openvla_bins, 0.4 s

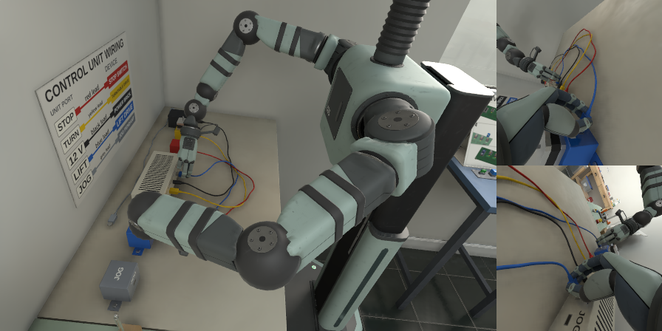R -202 23 951, -31 78 54, 8 59 -81, 9, tips 14 30 104, 20 50 105, 6 52 106, -8 36 47. L -214 175 755, -31 69 65, -22 61 -76, 9, tips 15 -30 104, 21 -50 105, 6 -52 106, -8 -37 46. Base. Camera 660, 11 -78 -61

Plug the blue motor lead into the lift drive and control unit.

119 124 129 129 126 128 0 128 128 128 128 128 128 128 128 128 128 128 128 119 127 125 129 127 128 0 128 128 128 128 128 128 128 128 128 128 128 128 128 128 128
